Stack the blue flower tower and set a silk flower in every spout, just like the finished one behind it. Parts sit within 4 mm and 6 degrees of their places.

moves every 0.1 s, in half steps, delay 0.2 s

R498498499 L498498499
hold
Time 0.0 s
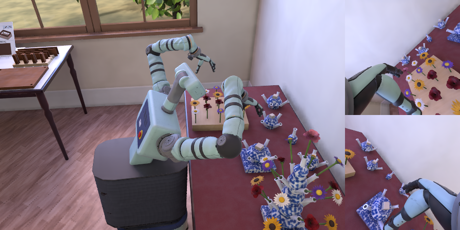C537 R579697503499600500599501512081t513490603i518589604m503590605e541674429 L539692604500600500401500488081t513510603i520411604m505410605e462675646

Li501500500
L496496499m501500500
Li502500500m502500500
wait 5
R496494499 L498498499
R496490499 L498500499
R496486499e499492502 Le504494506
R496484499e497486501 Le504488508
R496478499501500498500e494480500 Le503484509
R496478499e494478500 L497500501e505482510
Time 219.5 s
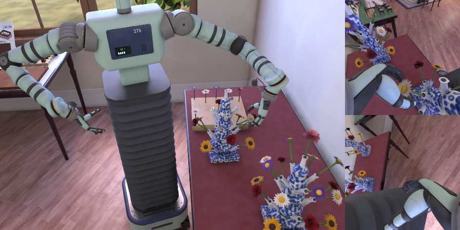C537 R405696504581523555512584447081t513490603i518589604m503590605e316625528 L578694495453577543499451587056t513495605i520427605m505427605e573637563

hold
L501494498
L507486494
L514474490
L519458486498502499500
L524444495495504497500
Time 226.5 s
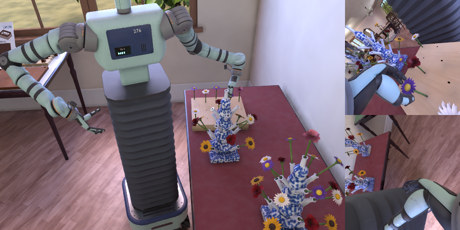C537 R405696504581523555512584447081t513490603i518589604m503590605e316625528 L577728598500600500539500592036t513485605i520437605m505437605e523656615

L506430484502490508500e497474524
L509420468506482513500
L516420449509476516500
L522426433510472518500
L525430422508470519500
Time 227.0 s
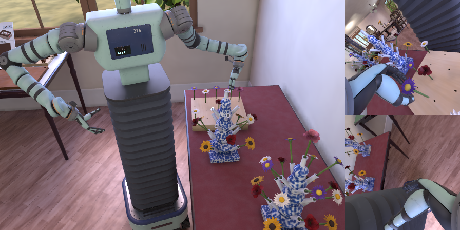C537 R405695504581523555512584447081t513490603i518589604m503590605e316625528 L578711593494600503530499595036t513485605i520437605m505437605e523647622

L526434419508470521500
L527436417508470521500
L527438415508470519500e557472487
L527440415510470518500e557474481
L527442415510470518500
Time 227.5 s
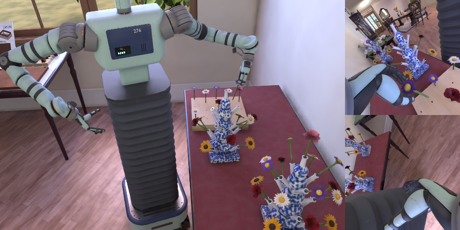C537 R405695504581523555512584447081t513490603i518589604m503590605e316625528 L585692573474596508504493600036t513485605i520437605m505437605e537638622

L526442413508472519500
L524442413508472519500
L524444413510470518500
L524446412510470518500
L521446410510470518500
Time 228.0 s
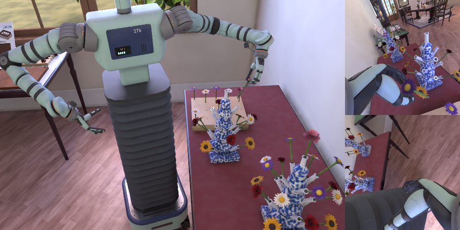C537 R405695504581523555512584447081t513490603i518589604m503590605e316625528 L592677550455589507479482596036t513485605i520437605m505437605e555627614

L521450408509470516500
L514456406509470516500
L505466411507472517500
L490492438505480511500
L479514471502488506500
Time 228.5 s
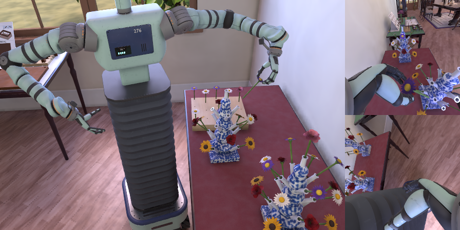C537 R405696504581523555512584447081t513490603i518589604m503590605e316625528 L597665528441580501460469586036t513485605i520437605m505437605e567618602

L483514492501494502500
L492506500
hold
hold
hold
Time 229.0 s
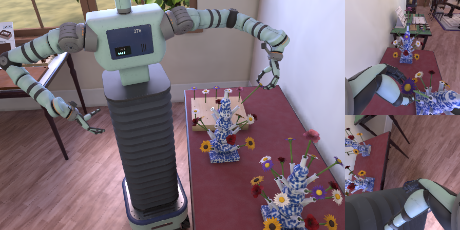C537 R405696504581523555512584447081t513490603i518589604m503590605e316625528 L594666519436577497453464581036t513485605i520437605m505437605e570617599

L497502497498500501500
L493506498498498499500
L489512499
L485516500
L479522500
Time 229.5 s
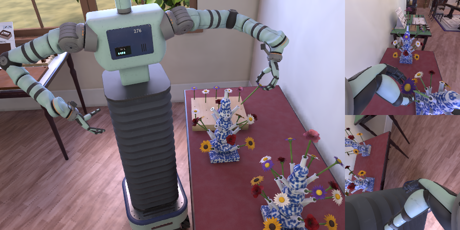C537 R405696504581523555512584447081t513490603i518589604m503590605e316625528 L593667519436577496452465581036t513485605i520437605m505437605e569618599

L472528498
L474528497
L479524498
L483516499
L489508497
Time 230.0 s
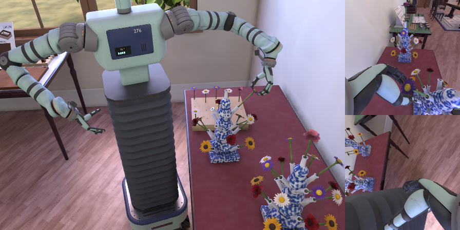C537 R405696504581523555512584447081t513490603i518589604m503590605e316625528 L587675519436577495452465581036t513485605i520437605m505437605e567622602

L494504500
L498502499
hold
hold
hold
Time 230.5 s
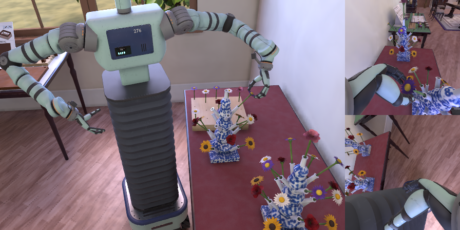C537 R405696504581523555512584447081t513490603i518589604m503590605e316625528 L585677519436577495452465581036t513485605i520437605m505437605e566623602

L499496498502498499500t501493499i500504500m500503500
L498498499502496499500t500501500i500501500m500501500
L498498499502496499500i500499500m500499500
Lt500502500i500498500m500498500
Lt500501500i500497500m500497500
Lt500502500i500497500m500497500
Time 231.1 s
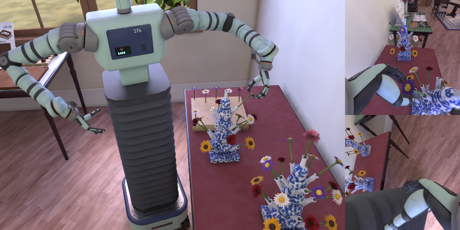C537 R405696504581523555512584447081t513490603i518589604m503590605e316625528 L585677519437577495450464579039t512487605i520436605m505437605e566622602

Lt500508500i500492500m500492500
Lt500511500i500490500m500489500
hold
Lt500505500
hold
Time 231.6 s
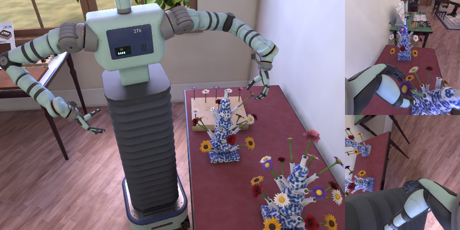C537 R405696504581523555512584447081t513490603i518589604m503590605e316625528 L585677519437577495450464579056t512495605i520426606m506427605e566622602

hold
L502496499
L506490498
L512480498
L520472498
L527468498501500496500
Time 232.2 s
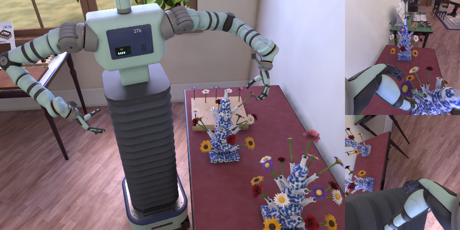C537 R405696504581523555512584447081t513490603i518589604m503590605e316625528 L586676519437577495450464579062t512498605i520424605m506423605e567621602

L532476495500502485500
L535492490501502475500
L533508486502500470500
L531518485503500468500e502514491
L527520486502500472500e500514494
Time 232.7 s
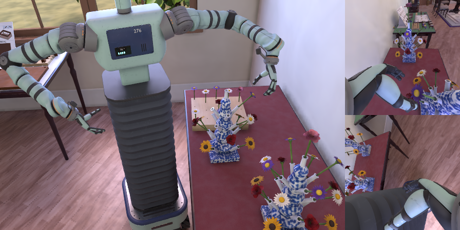C537 R405696504581523555512584447081t513490603i518589604m503590605e316625528 L595672518447585496447470579062t512498605i520424605m506423605e568619600

L519516488499500477500e502508493
L512508492500502485500e499506498
L503502497500500494500e499506498
L499500498501500496500
hold
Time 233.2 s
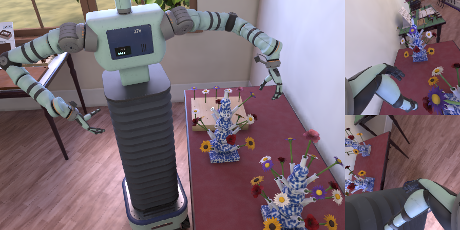C537 R405696504581523555512584447081t513490603i518589604m503590605e316625528 L601677515465594498442480579062t512498605i520424605m506423605e569621599

L499498498500500500500
hold
hold
B497499506
B492498518
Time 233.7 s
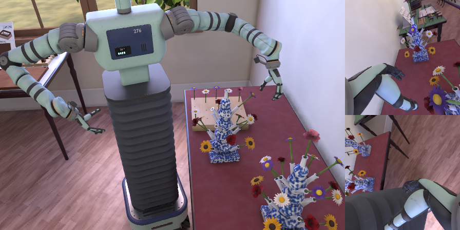C537 R405696504581523555512584447081t513490603i518589604m503590605e316625528 L601677515466594498442481579062t512498605i520424605m506423605e569622598

B486496532
B480493544
B475491555
B471489564
B468488570
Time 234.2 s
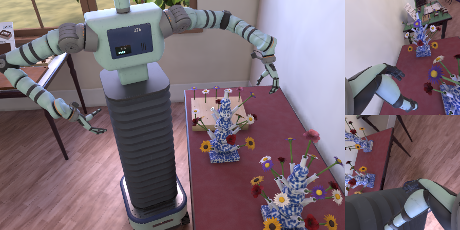C537 R407696506574523564518584449081t513490603i518589604m503590605e315625518 L600678538466594494434480572062t512498605i520424605m506423605e555621622

B468488572
B469489571
B471489566
B474490559
B478492549
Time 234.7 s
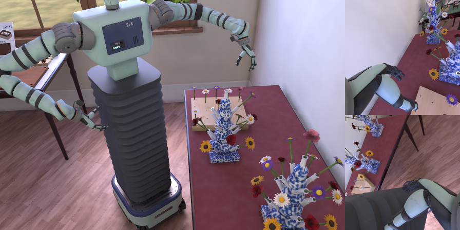C537 R406695511555523581531584455081t513490603i518589604m503590605e316625498 L585677594469594485417481552062t512498605i520424605m506423605e520622662

B483495537
B489497523
hold
hold
hold
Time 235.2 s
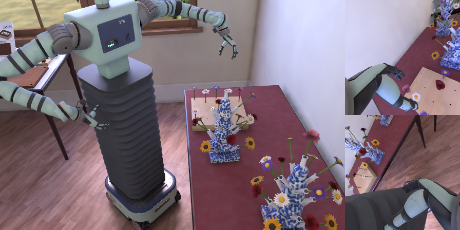C537 R406695514543523588537584460081t513490603i518589604m503590605e318625489 L570677621472594481410481540062t512498605i520424605m506423605e502622677

hold
hold
hold
hold
hold
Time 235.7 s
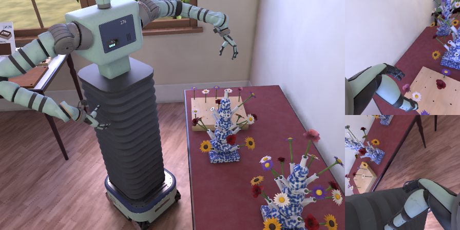C537 R407696513543523588537584460081t513490603i518589604m503590605e318625490 L572677620471594481410481540062t512498605i520424605m506423605e501622677

hold
L503502497
L505522497503500495500
L509546496507500489500
L512568494509500486500
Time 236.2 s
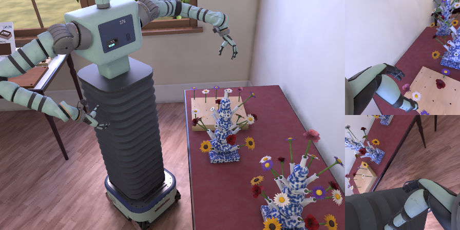C537 R407696514543523588537584460081t513490603i518589604m503590605e318625490 L571678620472594482410481540062t512498605i520424605m506423605e501623676

L514584493510500482500
L516590493513500478500
L514592493513502478500
L512592494513502478500e482578465
L510590494511500480500
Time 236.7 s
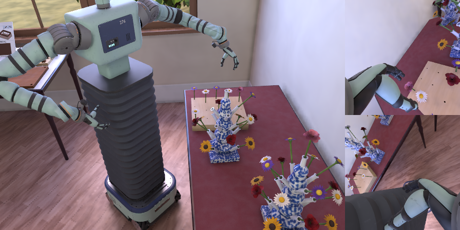C537 R406696514543523588537584460081t513490603i518589604m503590605e318625490 L576700620487599492408491539062t512498605i520424605m506423605e501638670

L505572495508500483500
L501550496507500489500
L500528500
L500510500
hold
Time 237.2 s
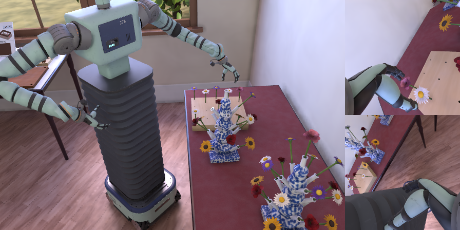C537 R406696514543523588537584460081t513490603i518589604m503590605e318625490 L578720619499600500408500539062t512498605i520424605m506423605e497651663

hold
L500498500
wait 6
L498518500t500496500i500504500m500505500
L498540501
L500548500i500504500
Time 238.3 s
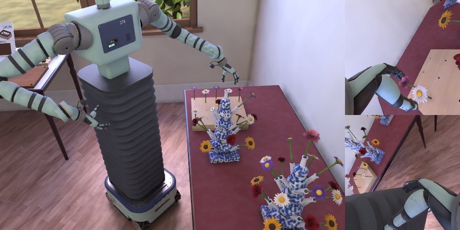C537 R406696514543523588537584460081t513490603i518589604m503590605e318625490 L578721619500600500408500539062t512498605i520424605m506423605e497652662

L500548498t500499500i500501500m500501500
L500538500t501494500i500503500m500503500
L500526500t501500500i500500499m500501500
L500514500t500495500i500503500m500503500
L500506498t500501500i500499500m500499500
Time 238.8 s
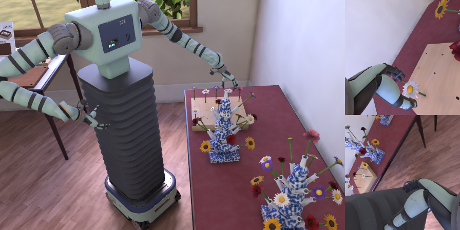C537 R407696514543523588537584460081t513490603i518589604m503590605e318625490 L578734619500600500408500539052t513493605i520429605m505429605e498656657

hold
hold
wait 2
L500498500t500496500i500505500m500505500
hold
Li500505500m500505500
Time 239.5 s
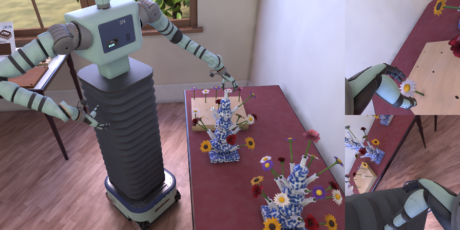C537 R406696514543523588537584460081t513490603i518589604m503590605e318625490 L578735619500600500408500539052t513493605i520428605m505429605e498657656

Lt500496500i500505500m500505500
Lt500496500i500505500m500505500
Lt500501500i500505500m500502500
Lt500497500i500501500
Lt500491499i499502500m500503499
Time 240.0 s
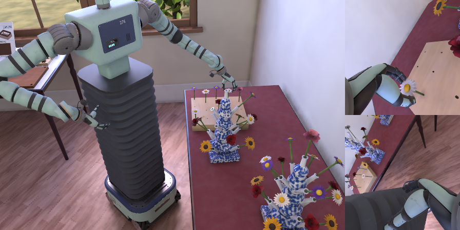C537 R406696514543523588537584460081t513490603i518589604m503590605e318625490 L578735619500600500408500539042t513489605i520435605m505435606e498657656

Lt501485498i499504499m500505498
Lt501485498i499506499m500506498
L500494500t501485498i500508499m500508499
L500486500m500508499
L500478500
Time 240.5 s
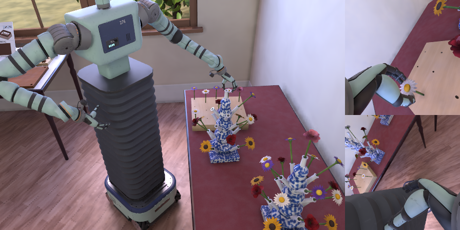C537 R406696514543523588537584460081t513490603i518589604m503590605e318625490 L578735619500600500408500539040t513488605i520435605m505436605e498657656

L500472498i499508499
L500468498
L500466500
L500460500
L499448498
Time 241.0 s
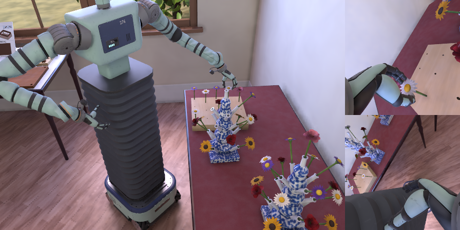C537 R406696514543523588537584460081t513490603i518589604m503590605e318625490 L578729619500600500408500539039t513488605i520436606m506436606e497654660

L501432488495504503500
L504418472486510507500
L509416453479516510500
L512422433478518513500e542462497
L513430419478520513500e544480479
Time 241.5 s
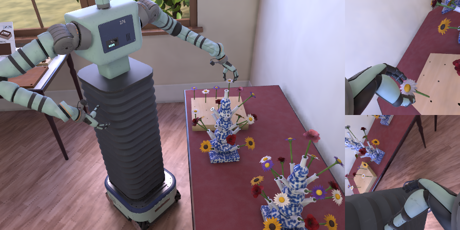C537 R406696514543523588537584460081t513490603i518589604m503590605e318625490 L578712615497600494410500543039t513488605i520436606m506436606e501644666

L515436411476520513500
L513440409474518513500
L513444409476518513500
L512446406476518513500
L512448406476518513500
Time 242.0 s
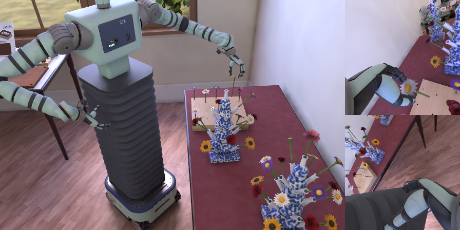C537 R407696514543523588537584460081t513490603i518589604m503590605e318625490 L582694592483595474419501559039t513488605i520436606m506436606e513641657

L510452406476518513500
L508456403476518513500
L505464400477518511500
L499476397477518511500
L491494414481514510500
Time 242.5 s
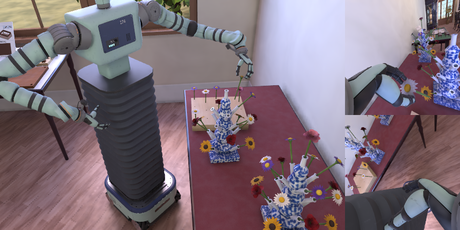C537 R407696513543523588537584460081t513490603i518589604m503590605e318625490 L585681566466585459430507571039t513488605i520436606m506436606e525644638

L482514444488508506500
L484520474493504503500
L490512491
hold
hold
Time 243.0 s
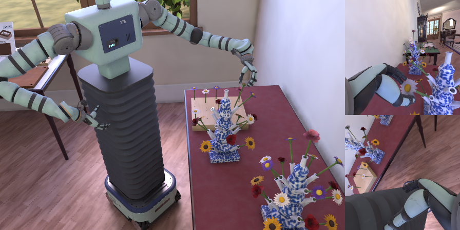C537 R407696513543523588537584460081t513490603i518589604m503590605e318625490 L582683548457576452437512577039t513488605i520436606m506436606e526648626

hold
hold
L497500497500500498500
L495504495501498496500
L492510492501498496500
